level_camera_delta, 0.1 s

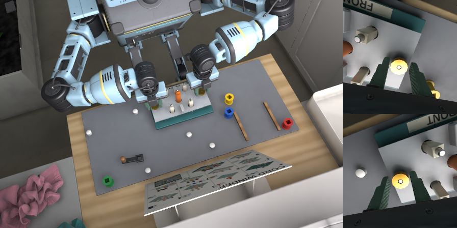R -146 1003 555, 0 100 0, 98 0 21, 37. L 43 1003 614, 0 100 0, 93 0 38, 37. Base. Camera 1062, -7 89 46, 100 8 0

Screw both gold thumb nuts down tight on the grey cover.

R500500500500442500500 L500500499500443500500
